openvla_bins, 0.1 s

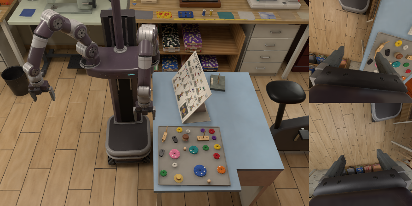R -638 -27 1515, -1 66 75, 100 -4 5, 94. L -58 85 1524, -1 66 75, 100 -4 5, 94. Base. Camera 1374, 1 -66 -75

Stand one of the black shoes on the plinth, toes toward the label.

128 128 128 128 128 128 255 128 128 128 128 128 128 255 140 130 126
